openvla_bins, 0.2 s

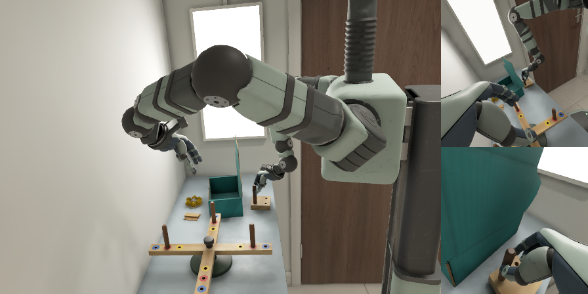R 145 180 1341, -45 87 19, -22 -31 93, 6, tips 13 26 104, 13 53 106, 6 36 62, -9 34 55. L -66 45 840, 55 80 25, -7 34 -94, 53, tips 12 -7 105, 20 -72 106, 6 -72 105, -9 -34 55. Base. Camera 720, -8 -94 -34

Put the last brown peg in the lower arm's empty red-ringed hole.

128 128 128 128 128 128 4 128 128 128 129 125 128 128 128 128 128 128 128 128 128 128 128 128 128 166 128 128 128 128 128 128 128 128 128 128 128 128 128 128 128
